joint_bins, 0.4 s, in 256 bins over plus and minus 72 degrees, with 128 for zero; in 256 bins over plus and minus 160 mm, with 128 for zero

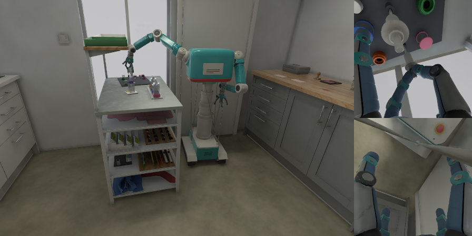R joints -34 7 -26 122 -6 -87 28, 131 -214 579, -1 0 -100, 98 -21 -1, 126, tips 0 -73 123, 72 0 123, 0 72 123, -72 0 123. L joints 123 67 124 79 67 49 21, 254 809 966, 27 27 -92, -71 71 0, 2, tips 0 8 122, 83 0 118, 0 -7 122, -84 0 118. Torso joints 390. Base. Camera -1876 575 1356, 90 -13 -42, -13 -99 2

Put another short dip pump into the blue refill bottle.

128 128 128 128 128 128 128 255 128 128 128 128 128 128 128 128 128 128 128 128 131 126 122 126 126 133 131 0 128 127 128 124 128 130 128 128 128 128 128 128 128 128 128 128
